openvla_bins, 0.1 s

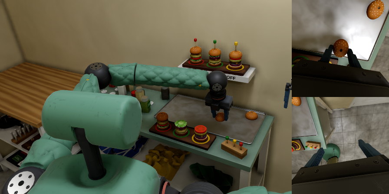R 570 35 972, 12 86 50, 88 13 -45, 110. L 344 89 1252, 24 74 62, 81 20 -55, 47. Camera 817, -12 -86 -49

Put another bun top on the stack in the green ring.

128 128 128 128 128 128 255 109 127 126 128 128 128 101
